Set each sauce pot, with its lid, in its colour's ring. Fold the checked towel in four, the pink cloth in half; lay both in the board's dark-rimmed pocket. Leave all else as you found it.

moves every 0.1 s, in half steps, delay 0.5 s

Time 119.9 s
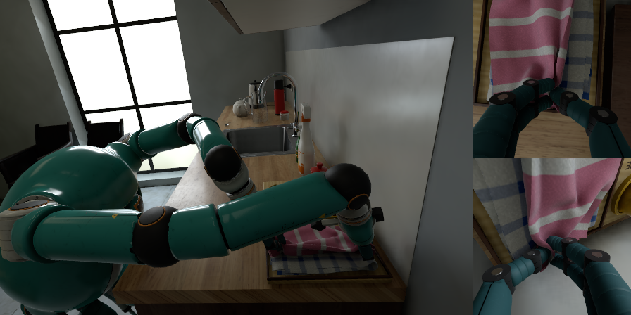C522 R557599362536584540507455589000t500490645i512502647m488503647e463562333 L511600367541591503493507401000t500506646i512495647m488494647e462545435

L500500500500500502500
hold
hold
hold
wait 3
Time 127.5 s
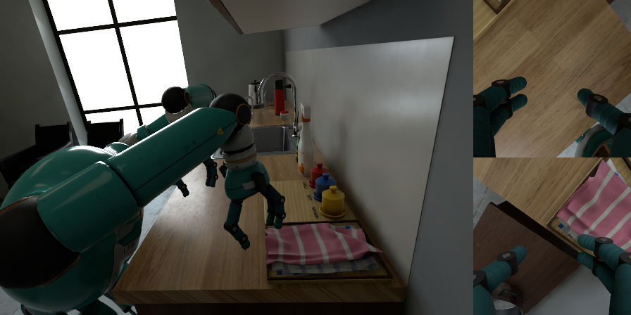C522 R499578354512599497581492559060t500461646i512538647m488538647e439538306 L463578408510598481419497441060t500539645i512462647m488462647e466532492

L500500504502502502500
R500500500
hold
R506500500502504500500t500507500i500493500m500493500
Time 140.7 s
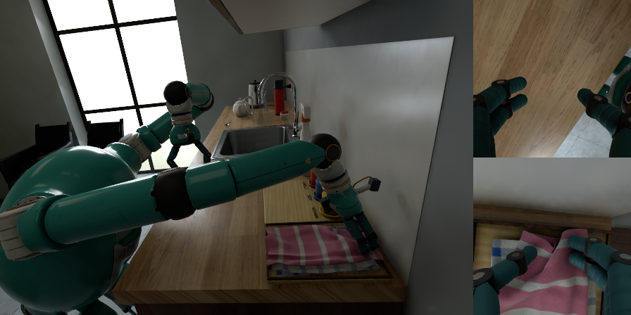C522 R558603367535593493505491401032t500476644i512525646m488526646e465554352 L456577429503599490406499465060t500539645i512462647m488462647e462534507

R500500500
hold
hold
hold
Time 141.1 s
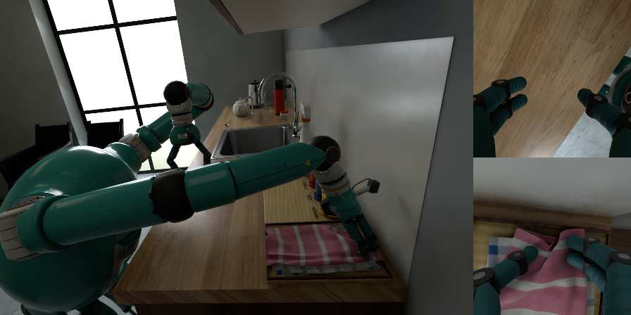C522 R558604367535593493507490401036t500473645i512526646m488526646e465554351 L456577429503599490406499465060t500539645i512462647m488462647e462534507

R500502500
R500504500
R500506500
R500506500
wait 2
Rt500490500i500509500m500508500
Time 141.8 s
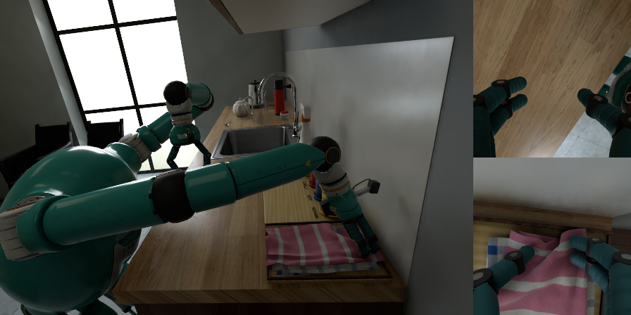C522 R558604367535593493507490401042t500470646i512528646m488529647e465554351 L456577429503599490406499465060t500539645i512462647m488462647e462534507

R500504500500502500500t500484500i500512500m500511500
R502504502500504500500t500483499m500510500
R502504504500504500500t500486499m500507500
R502504504500506500500m500505500
R502504504500506500500m500504500
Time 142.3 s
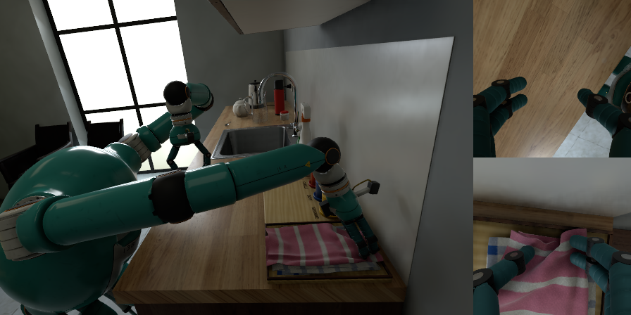C522 R558604367535593494507491401042t500470645i512529646m488529647e465554351 L456577429503599490406499465060t500539645i512462647m488462647e462534507

R502504504500506500500t500498501i500499500m500501500
R502504502500506500500t500507501i500496500m500495500
R504502502500506500500t500512500i500493499m500491499
R504504502500506500500t500514499i500492499m500490499
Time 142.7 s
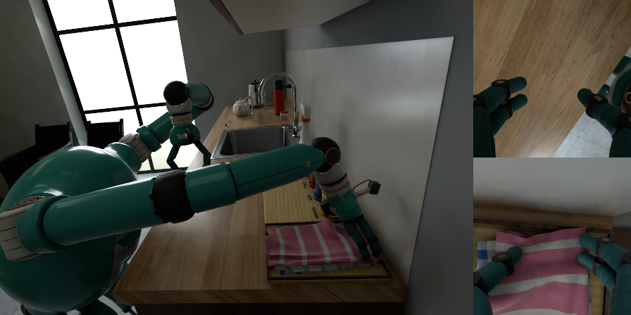C522 R558604367535593493504491400068t500455644i512540646m488540647e465554351 L456577429503599490406499465060t500539645i512462647m488462647e462534507

Rt500511499i500493499m500492499
R502502498500504500500t500506500i500495500m500494500
hold
Ri500498501
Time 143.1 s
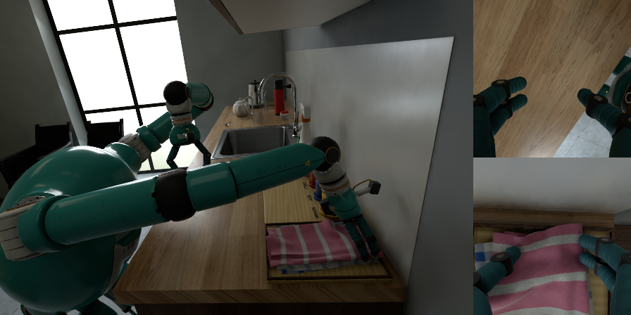C522 R558604368535593492499492400066t500455645i512538646m488539647e466555353 L456577429503599490406499465060t500539645i512462647m488462647e462534507

hold
Rt500500501
hold
hold
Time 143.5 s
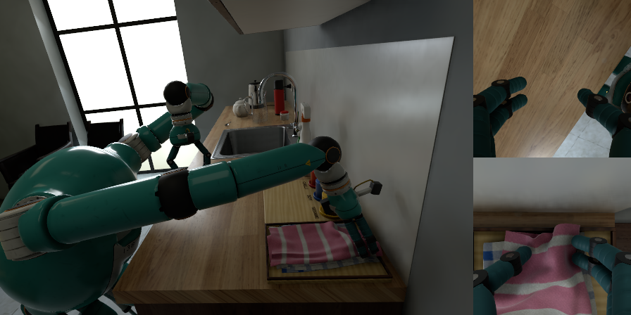C522 R559604368535593492496492400046t500467644i512530645m488531646e466555355 L456577429503599490406499465060t500539645i512462647m488462647e462534507

R500502500
R500500500
hold
R500498500
R500494500
R500492500
R500484500
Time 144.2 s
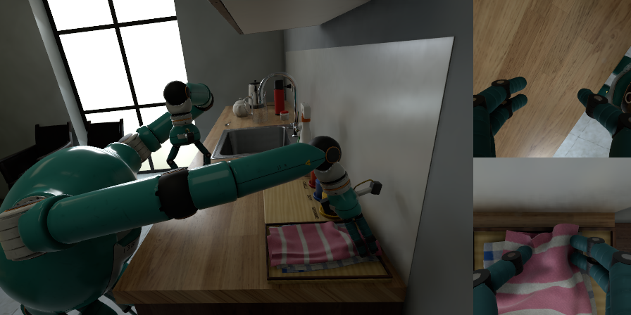C522 R559604368535593491496492400044t500468645i512529646m488529646e466555356 L456577429503599490406499465060t500539645i512462647m488462647e462534507

R500472500
R498460502
R496452502500500496500t500493500i500510500m500509500
R492448500498500492500t500491500i500512500m500512500
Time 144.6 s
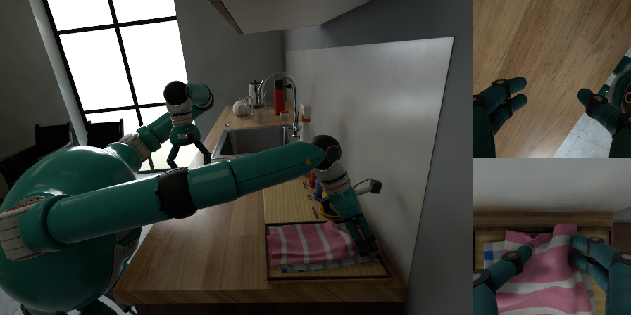C522 R559604368535593491496492400044t500467645i512529646m488529646e466555356 L456577429503599490406499465060t500539645i512462647m488462647e462534507

R488450500498500490500
R486462499500500492500
R490474500500500494500
R496488502500500496500
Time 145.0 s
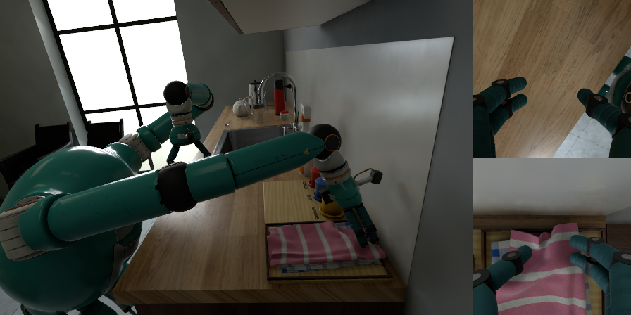C522 R558597368535593491496492400045t500467645i512529646m488529646e466553358 L456577429503599490406499465060t500539645i512462647m488462647e462534507

hold
hold
R500500498
R498500498
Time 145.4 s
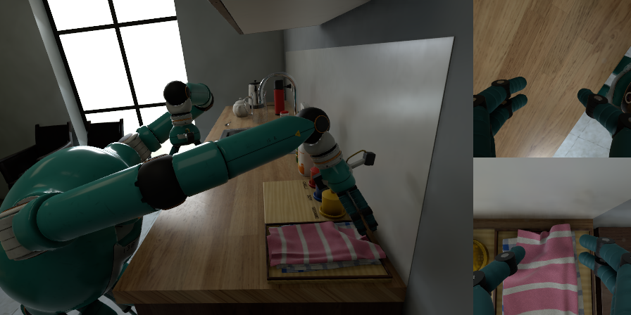C522 R556587368541591491496492400064t500459645i512540646m488540646e463545349 L456577428503599490406499465060t500539645i512462647m488462647e462534507

R486496497e489484480
R470490495
R444482490
R423478485
R411478483502496504500
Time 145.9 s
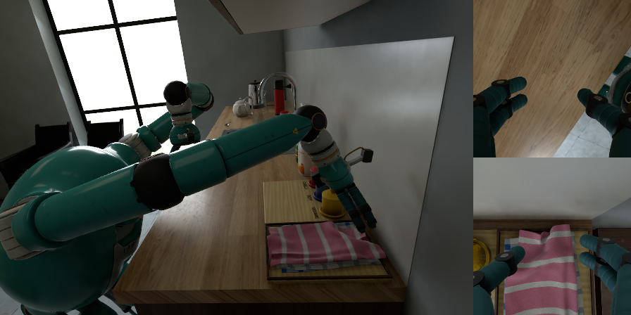C522 R556586368543590491495492400064t500459645i512540646m488540646e462544347 L456577429503599490406499465060t500539645i512462647m488462647e462534507

R407478481502492506500e449468424
R405484480502486510500e447476428
R403488480503482514500e448486432
R403492480503480516500e450492438
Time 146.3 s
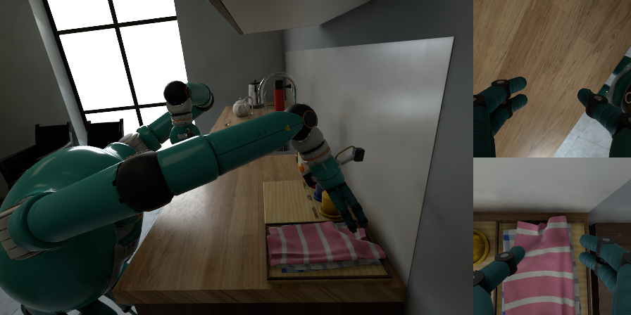C522 R549584367543590490495491400064t500459645i512540646m488540646e458539338 L456577429503599490406499465060t500539645i512462647m488462647e462534507

R403492480503476516500e448496442
R403494480503476516500
R403492480503476516500
R409492483501478516500
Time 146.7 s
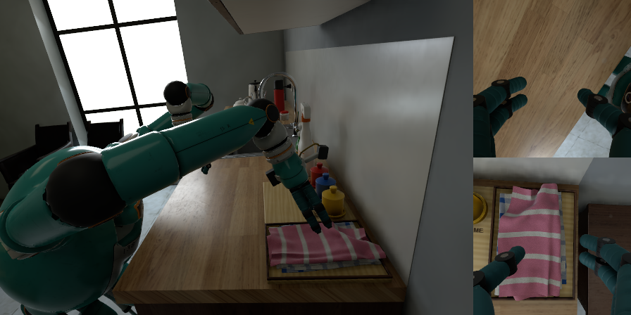C522 R529579363541591493502492400064t500459645i512540646m488540646e447533320 L456577429503599490406499465060t500539645i512462647m488462647e462534507

R417494483501480516500
R436494488502484512500
R458496492502490508500
R480498495
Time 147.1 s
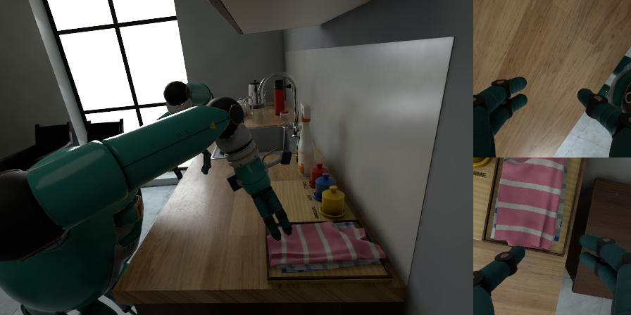C522 R507578359531595501519495402064t500459645i512540646m488540646e435532307 L456577429503599490406499465060t500539645i512462647m488462647e462535507

R494500498500498502500
R500500500500498502500
hold
hold
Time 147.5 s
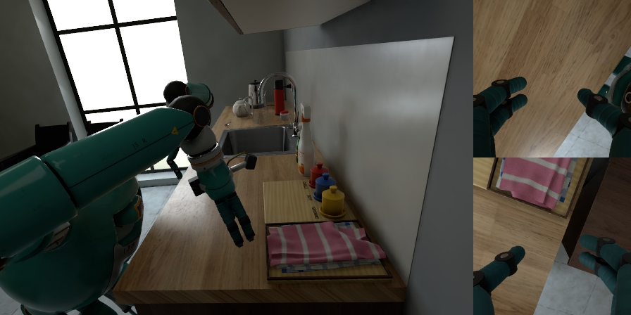C522 R489576355522597507533499406064t500459645i512540646m488540646e426533298 L456577429503599490406499465060t500539645i512462647m488462647e462534507

hold
hold
hold
hold
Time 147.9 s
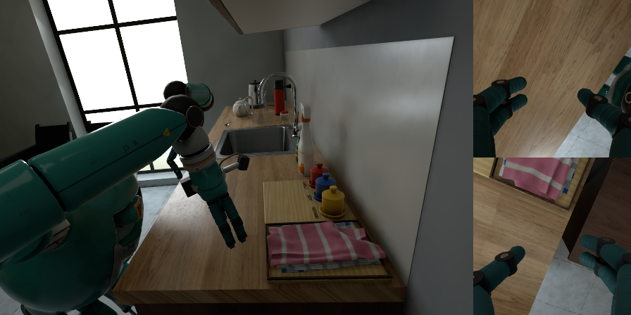C522 R486576355520598507535500406064t500459645i512540646m488540646e424534297 L456577429503599490406499465060t500539645i512462647m488462647e462534507

hold
hold
hold
hold
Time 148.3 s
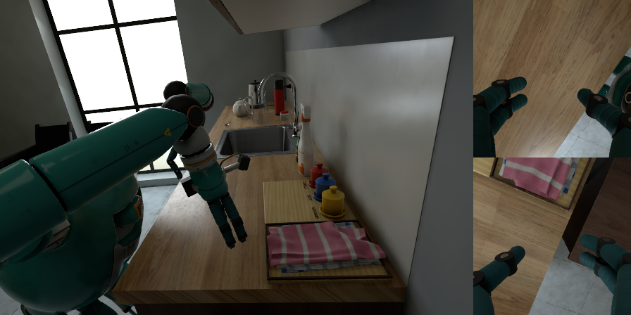C522 R486576355519598507536500407064t500459645i512540646m488540646e425534298 L456577429503599490406499465060t500539645i512462647m488462647e462534507

hold
hold
hold
hold
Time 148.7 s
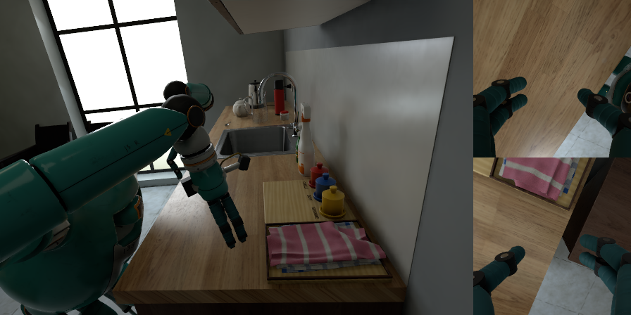C522 R486576355519598507536500407064t500459645i512540646m488540646e425534298 L456577429503599490406499465060t500539645i512462647m488462647e462534507

done
